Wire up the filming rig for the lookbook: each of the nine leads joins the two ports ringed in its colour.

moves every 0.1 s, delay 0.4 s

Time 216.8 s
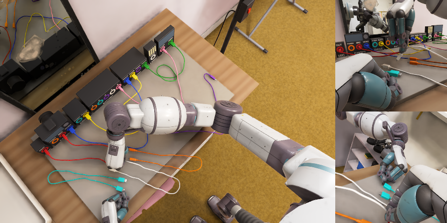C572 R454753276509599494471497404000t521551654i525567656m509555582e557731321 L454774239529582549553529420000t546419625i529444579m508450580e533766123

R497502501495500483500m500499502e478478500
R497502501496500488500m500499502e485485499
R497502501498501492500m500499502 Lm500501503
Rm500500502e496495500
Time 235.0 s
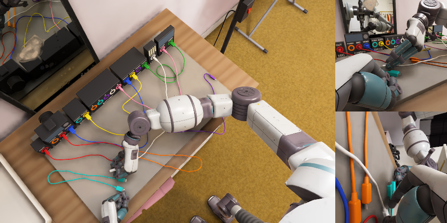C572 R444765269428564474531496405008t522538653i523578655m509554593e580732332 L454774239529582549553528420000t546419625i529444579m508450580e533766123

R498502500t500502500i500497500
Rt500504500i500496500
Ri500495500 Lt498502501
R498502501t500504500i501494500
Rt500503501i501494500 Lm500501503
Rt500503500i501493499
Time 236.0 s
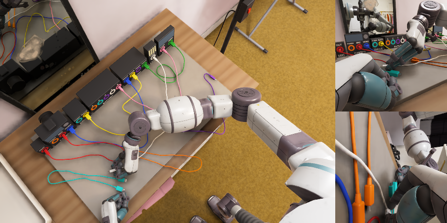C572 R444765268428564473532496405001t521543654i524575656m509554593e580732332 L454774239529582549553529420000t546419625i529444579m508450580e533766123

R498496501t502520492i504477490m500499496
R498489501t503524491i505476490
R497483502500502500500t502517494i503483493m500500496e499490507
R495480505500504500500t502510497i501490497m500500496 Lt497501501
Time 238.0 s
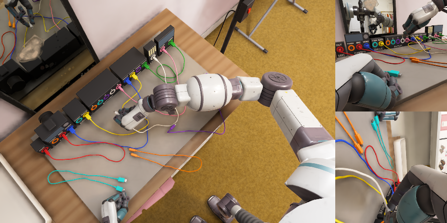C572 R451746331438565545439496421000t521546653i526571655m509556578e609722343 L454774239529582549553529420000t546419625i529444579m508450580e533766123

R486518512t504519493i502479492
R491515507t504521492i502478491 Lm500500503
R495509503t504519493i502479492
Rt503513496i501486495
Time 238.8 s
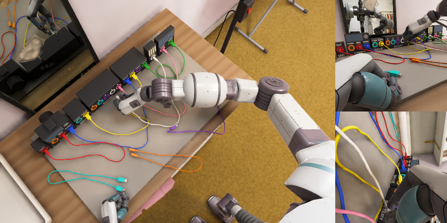C572 R446757346444565552430496429000t522546653i524571655m509556578e604726341 L454774239529582549553529420000t546419625i529444579m508450580e533766123

R495501505502500502500
R494501506502499503500
R494501506503499503500
R494502506
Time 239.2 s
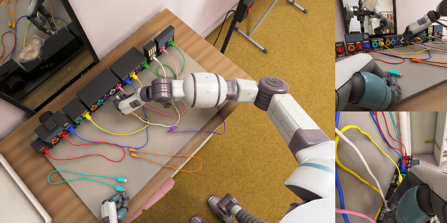C572 R445757347444564553430497429000t523545653i525571655m509556578e604726341 L454774239529582549553529420000t546419625i529444579m508450580e533766123

R494502506
R494501506
R494501504
R495502503
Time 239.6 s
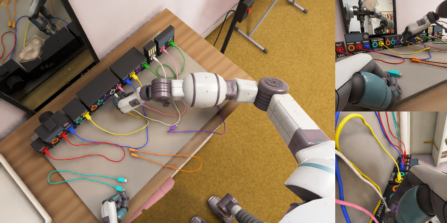C572 R443756349441560554430497428000t523545653i525571655m509556578e604726341 L454774239529582549553529420000t546419625i529444579m508450580e533766123

R497502502t500511496i501488496
Rt501514496i502485495
Rt501516495i502483494
R497502502t502521492i504478491
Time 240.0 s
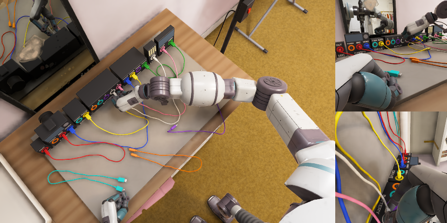C572 R442756351441560554430497428000t523545653i525571655m509556578e602725341 L454774239529582549553529420000t546419625i529444579m508450580e533766123

R496502504t503532486i506468485m500500501
R494503507t504535484i507465483
R493503509
R492503510i507464482
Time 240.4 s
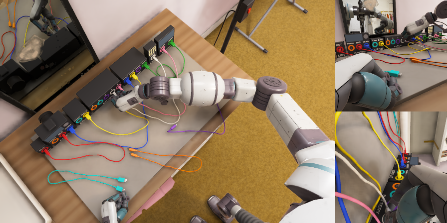C572 R442756351441560554430497428000t523546653i524571655m509556578e602725341 L454774239529582549553529420000t546419625i529444579m508450580e533766123

Rm500500499 Lm500500502
hold
R494503508
hold
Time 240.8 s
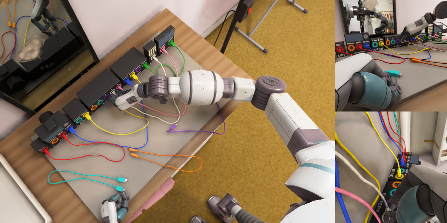C572 R441757352441560554431496428000t523547653i524571655m509556579e601724342 L454774239529582549553528420000t546419625i529444579m508450580e533766123

R495503507t502526490i505472488
R496502505t501509497i502490497
R498501502t500499500i499500500
Ri499500500
R498501501i499500500
R501497498t500499500i500500499
R505492494t500497500i500502499
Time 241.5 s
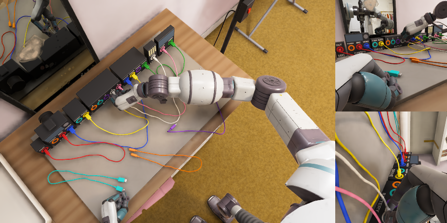C572 R441756352441560554431497428000t523546653i525572655m509556578e601724342 L454774239529582549553529420000t546419625i529444579m508450580e533766123

R509486490t499493500i499506499m500498503
R512483486t499494500i499506500m500499505
R515480480500499499500t499496500i500503500m500499510 Li499500500m499501503
R517480472499497499500
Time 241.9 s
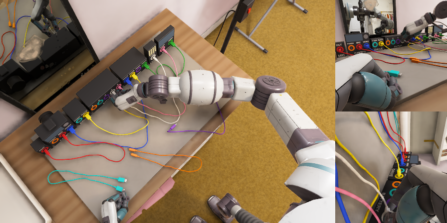C572 R441755352441560554430497428000t523544653i524574655m509556578e602724342 L453774239529582549553529420000t546419625i529444579m508450580e533766123

R517487459499493499500m500500504
R516496448499489498500m499500503
R515501442499487498500m499500503
R515501442499487498500 Lm500501503
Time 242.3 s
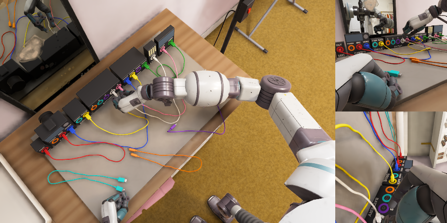C572 R448747344441560554431497428008t522538653i523579655m509554586e608723342 L454774239529582549553529420000t546419625i528444579m507450580e533766123

R516503441499487498500m500500503
R515504442499487498500
R514512445498488498500 Li501500500
R512518451499489499500
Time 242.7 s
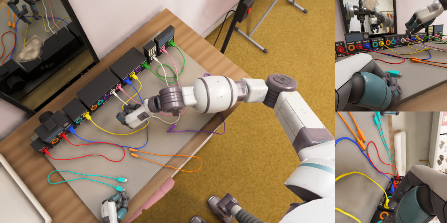C572 R455744321434561544443497418008t522538653i524578655m508554590e613723343 L454774239529582549553528420000t546419625i528444579m507450580e533766123

R510523459499491499500
R507522468499493499500
R504518478499495499500
R503512487499496499500
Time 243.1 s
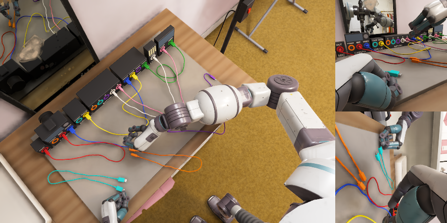C572 R462747297429563531458497409008t522538653i524578655m508554593e614725341 L454774239529582549553528420000t546419625i528444579m507450580e533766123

R501506494 Lm500500502
Lt497500501i500501500
R498502500
hold
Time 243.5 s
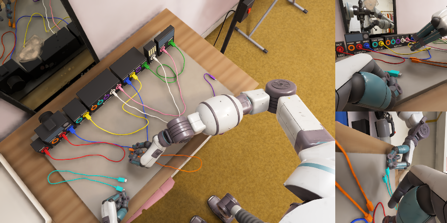C572 R465755284427564524467497406008t522538653i524578655m508554593e614728339 L453774239529582549553528420000t546419625i529444579m507450580e533766123

R499502500 Li500501501
R501503498499500500500
R503506495497500501500
R506509491494500501500
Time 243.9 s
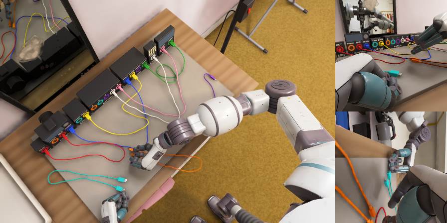C572 R465756283427564523468497405008t522538653i524578655m508554593e614728339 L454774239529582549553528420000t546419625i529444579m508450580e533766123

R507511489493500501500
R505511492495500501500 Lt497501501
R502511496497499501500
R500510499
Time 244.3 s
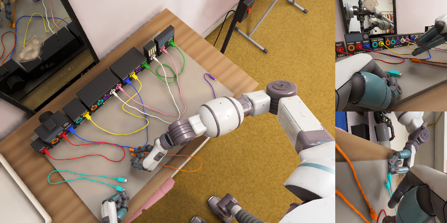C572 R467758280426565520468492406008t522538653i524578655m508554593e617729338 L454774239529582549553528420000t546419625i529444579m508450580e533766123

R499509500
R498506500
hold
R495501497 Lm500501503
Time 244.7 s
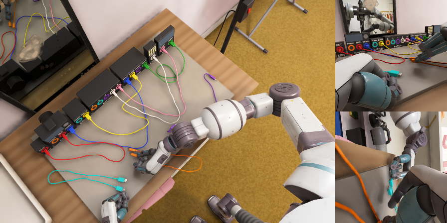C572 R469762278425564516469487406008t522538653i524578655m508554593e620730337 L454774239529582549553528420000t546419625i529444579m508450580e533766123

R492501493
R489501491
R489501490
R491498492t499500500
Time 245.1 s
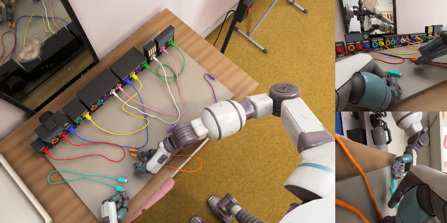C572 R469763277425564516469487406008t522538653i524578655m508554593e619731336 L454774239529582549553528420000t546419625i529444579m508450580e533766123

R492494495
R492489502503501499500
R492486508506500498500
R492486511507500498500
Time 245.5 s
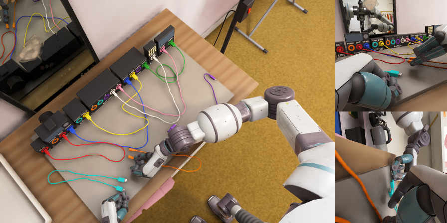C572 R465763273425564516469487406008t522538653i524578655m508554593e615734334 L453774239529582549553528420000t546419625i529444579m508450580e533766123

R492490511506500498500
R495495506
R497499502501500499500 Lm500500502
Rt501500500
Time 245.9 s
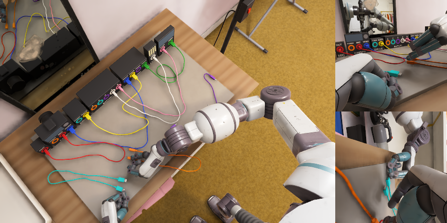C572 R462757276426564521468494405008t521538653i524578655m508554593e610732336 L453774239530582549553528420000t546419625i529444579m508450580e533766123

hold
R499502501
R500505502500497500500
R502509504500495500500
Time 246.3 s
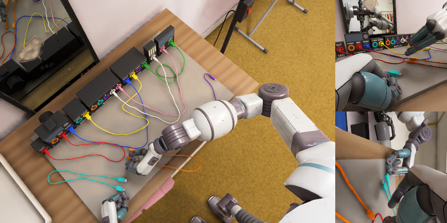C572 R461756278427565522468497405008t521538653i524578655m508554593e608731336 L453774239530582549553528420000t546419625i529444579m508450580e533766123

R502512505500493500500
R503514505500493500500
R501515504499495500500 Lm500500503
R500515501
R499514500
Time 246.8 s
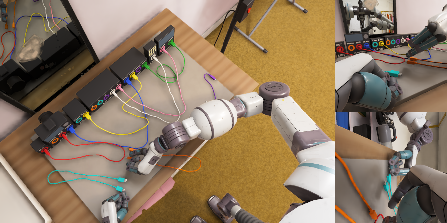C572 R462758278426565519473497404008t522538653i524578655m508554593e609728339 L453774239529582549553529420000t546419625i529444579m508450580e533766123

R499511500
R498507500
hold
hold
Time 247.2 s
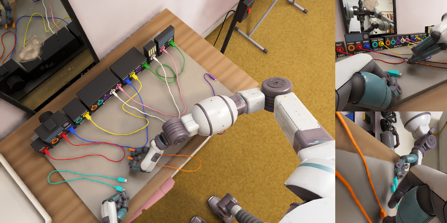C572 R463764279425564514479496402008t522538653i524578655m508554593e611727340 L454774239529582549553529420000t546419625i529444579m508450580e533766123

R498503501t500503500i500497500 Li499500500
R498502501t500504500i500496500
Ri500495500
Rt500504500i501494500
Ri501494500
Rt500503500i501493499
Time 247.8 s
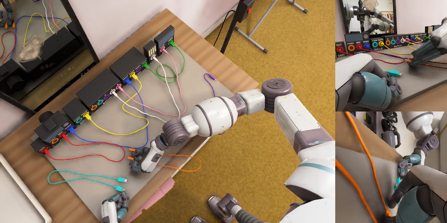C572 R463765279425564514479496402007t521538653i523578655m508554593e611727340 L454774239529582549553529420000t546419625i528444579m508450580e533766123

Rt500504500i501491499
Ri501491499
Rt500499500i501496499 Li501500500m500501503
R498502502t501508497i502488495m500500498
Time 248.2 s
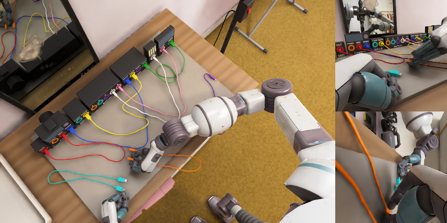C572 R463765279425564513479496402001t521543653i524575656m508554593e611727340 L454774239529582549553529420000t546419625i528444579m508450580e533766123

R498496502t502517494i504480492m500499496
R497489502t503523491i505476490
R494483501t502517494i503484494m500500496
R490480500500502500500t501509497i499490496m500500496
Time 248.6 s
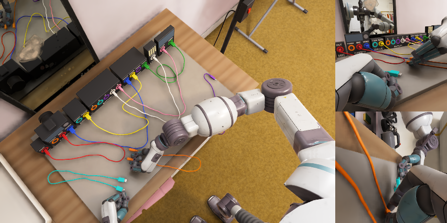C572 R463765279425564513479496402000t521543653i524572656m508554593e611727340 L454774239529582549553529420000t546419625i528444579m508450580e533766123

R480476500500505499500t503508498m500500496
R468473500500507499500m500500496
R456471500501510500500t504509498i501489497m500500496
R448473500501513500500t503511497m500500496
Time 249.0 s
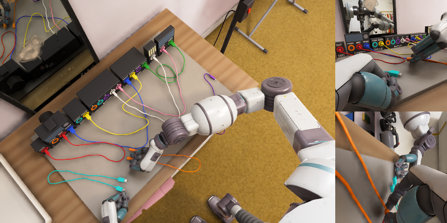C572 R462760279425564514479496402000t520546652i528570655m508554588e608726341 L453774239529582549553528420000t546419625i529444579m508450580e533766123

R441483498500515500500t503514496i502486496m500500496
R436494498500516500500t503516495i503484494m500501497 Lm500500502
R433500498500516500500t503518494i503482493 Lt497500501
R432502499501516501500t504520493i504480492m500502499
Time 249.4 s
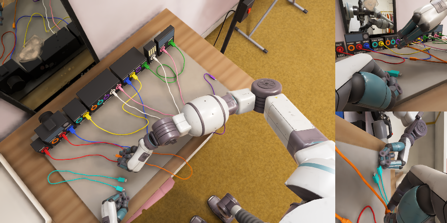C572 R447748280427565523467497406000t521544653i524570655m508554583e591729337 L453774239529582549553528420000t546419625i529444579m508450580e533766123

R433506499501516501500t504523492i504478491
R436511499501516501500 Li500501500
R444515504501512500500
R455518510501508500500
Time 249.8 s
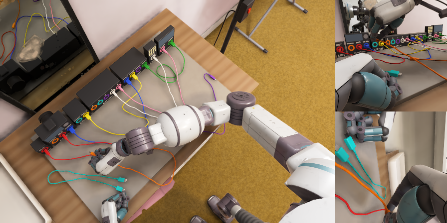C572 R421744280435565539447497416000t522544653i524570655m509555579e565735322 L453774239529582549553528420000t546419625i529444579m508450580e533766123

R468519515501504501500
R479520516 Lt497501501i500501501
R487518513500500501500
R491515509
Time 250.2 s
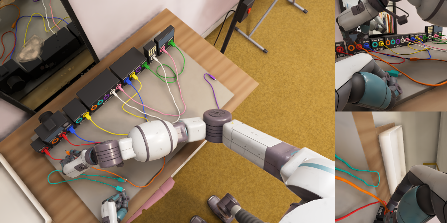C572 R396748282444565551431498428000t522545653i526570655m509556579e545735307 L454774239529582549553529420000t546419625i529444579m508450580e533766123

R495510504t504519493i502480492
Rt503512496i500487495m500500499
Rt503509497i500490496
R499502501i501491497
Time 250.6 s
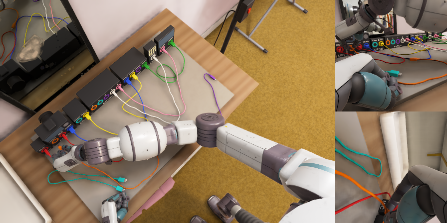C572 R388755288445565553429497430000t522545653i526570655m509556579e542735305 L453774239529582549553529420000t546419625i529444579m508450580e533766123

Rt503510497 Lm500501503
hold
R497502502501501500500t503515495i503485495m500500501
R495502503502502501500t503516495i503484494
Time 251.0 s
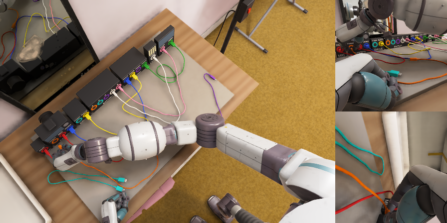C572 R387757288445565553429497429000t522544653i524570655m509556578e542735305 L453774239529582549553529420000t546419625i529444579m508450580e533766123

R494501503502502503500
R494501503503502503500i502484494
R494501504502502502500
R494501505501501501500
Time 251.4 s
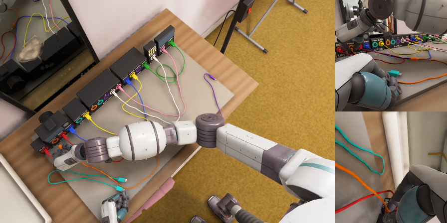C572 R387757289445564554429497430000t523544653i525570655m509556578e542735304 L453774239529582549553529420000t546419625i529444579m508450580e533766123

R494502506t503517495
R494503506
R494503506
R494503507t502518494i503482494
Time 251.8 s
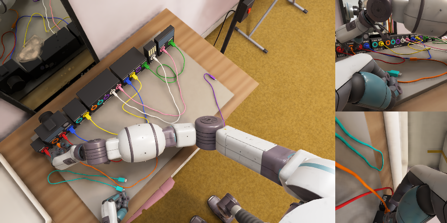C572 R385756291444560557427497432000t523544653i524570655m509556579e541736303 L453774239529582549553528420000t546419625i529444579m508450580e533766123

R493503509t503522492i504478492
R492503510t503525490i505475490
R493503510t503529488i505471487
Rt504532486i506469485 Lm499500502
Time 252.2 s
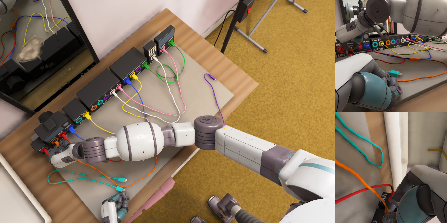C572 R383756292444560557427497432000t523545653i524570655m509556579e540735303 L453774239529582549553528420000t546419625i529444579m508450580e533766123

Rt503534485i507464482
hold
Lt498502501
R495504506t501518494i503481493 Li499500500m500501502
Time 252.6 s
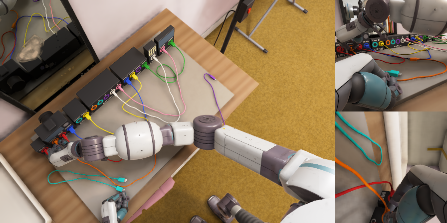C572 R382756293444560557427497432000t523545653i524570655m509556579e539734303 L454774239529582549553528420000t546419625i529444579m508450580e533766123

R497503503t501500500i500500501
R498503502t500499500i500501500
hold
R499500500t500499500i500500499
R503494496 Lt498501501
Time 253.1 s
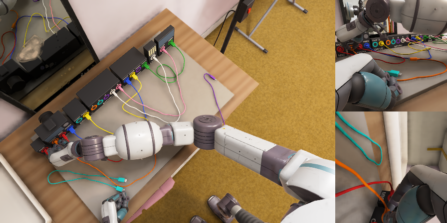C572 R382756293444560557427497432000t523545653i526571656m509556579e540734303 L453774239529582549553528420000t546420625i528444579m507450580e533766123

R507489492t500495500i499504499m500500501
R510485489t499493500i498508499m500499506
R514479486501499500500t499494500i499507500m500497506 Lm500500503
R520474482502499501500t499497500i499504500m500499509 Lt498500501
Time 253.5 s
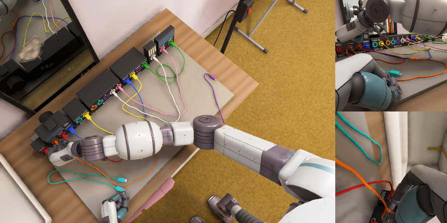C572 R382755293444560557427497432001t523543653i525573656m509556579e540734303 L453774240529582549553528420000t546420625i528444579m507450580e533766123

R529473479504497504500
R539476477506494506500t499500500m500501506
R547483476505492505500m500500503
R551492475501490500500m500500503
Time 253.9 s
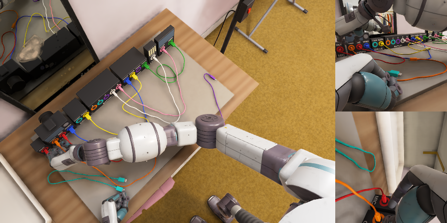C572 R389746287443558558428497431009t522537653i524579655m509554586e543736305 L453774239529582549553528420000t546420625i528444579m508450580e533766123

R547507478496490494500
R539525482493492490500
R528537486492493489500m500500501
R519538490492495490500 Li501500500m500501503
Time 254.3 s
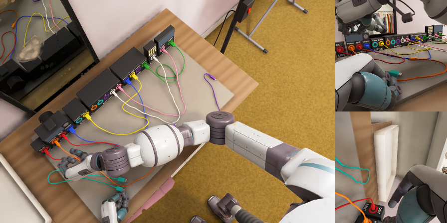C572 R409737276433551554436497423010t522537653i523580655m509554591e558741312 L454774239529582549553529420000t546419625i528444579m508450580e533766123

R512533494494497492500
R507528496496498494500
R503523499 Li500500501
R500521500499499498500
